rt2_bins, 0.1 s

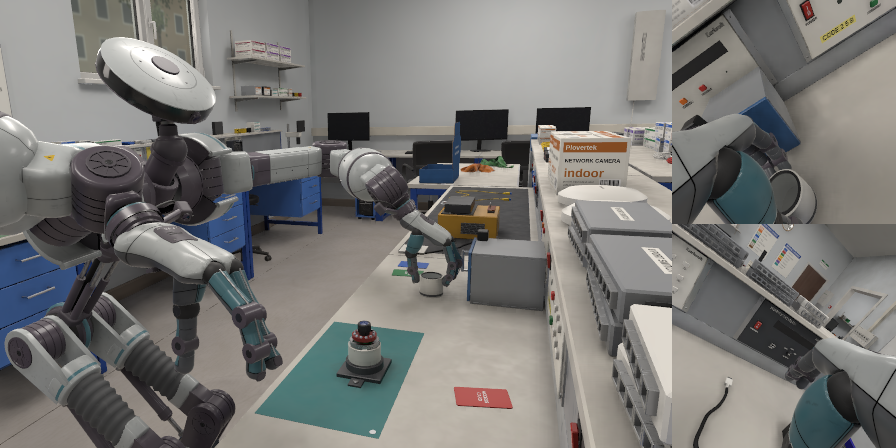R 585 -483 193, 28 -16 -95, 91 -28 31, 119, tips 21 -14 152, 30 130 154, 6 130 154. L 705 279 45, 1 -1 -100, -100 -5 -1, 53, tips 22 -20 153, 33 -94 154, 9 -93 154. Base. Camera 877 -919 458, -32 92 -22, 94 33 -2

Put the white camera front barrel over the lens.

0 128 128 128 128 128 128 0 128 128 128 128 128 128 128 128 128 128 128 128 128 128 128 173 128 127 128 128 128 128 128 128 128 128 128 128
